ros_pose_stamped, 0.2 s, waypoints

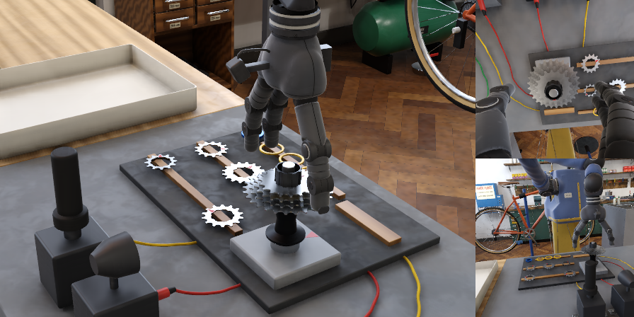R 866 -169 158, 0 0 -100, -29 -96 0, 149, tips 0 -87 177, 15 85 179, -15 85 179. Camera 1470 462 630, -56 -68 -47, -78 63 1
pose: {position: {x: 0.8658, y: -0.1688, z: 0.1576}, orientation: {x: -0.990, y: 0.144, z: 0.002, w: 0.001}}
gripper: {position: 0.1493}
thumb: {thumb_x: 0.0000, thumb_y: -0.0870, thumb_z: 0.1775}
index: {index_x: 0.0152, index_y: 0.0848, index_z: 0.1788}
middle: {middle_x: -0.0152, middle_y: 0.0849, middle_z: 0.1786}

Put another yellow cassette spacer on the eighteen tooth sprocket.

pose: {position: {x: 0.8568, y: -0.1760, z: 0.1865}, orientation: {x: -0.988, y: 0.155, z: 0.003, w: -0.001}}
gripper: {position: 0.1317}
thumb: {thumb_x: 0.0000, thumb_y: -0.0776, thumb_z: 0.1768}
index: {index_x: 0.0152, index_y: 0.0745, index_z: 0.1782}
middle: {middle_x: -0.0152, middle_y: 0.0741, middle_z: 0.1780}
